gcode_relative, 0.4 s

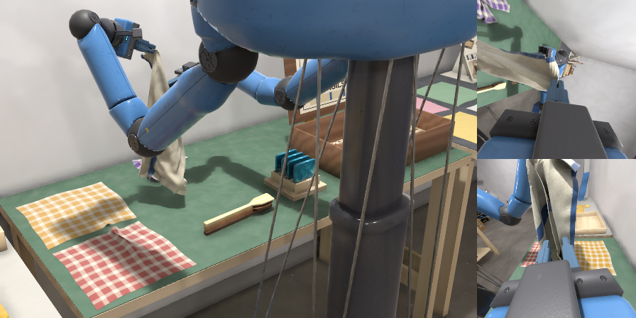R 621 53 1144, -24 96 -14, 97 25 0, 24. L 610 114 1280, 23 -87 -44, 11 -42 90, 2. Base. Camera -818 840 1678, 74 -53 -42, -59 -81 -1

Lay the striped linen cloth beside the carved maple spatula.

T1 G91 G1 X-3.2 Y14.5 Z-1.8 A0.0 B0.0 C0.0 S20.4
T2 G91 G1 X0.0 Y0.0 Z0.0 A0.0 B0.0 C0.0 S2.9
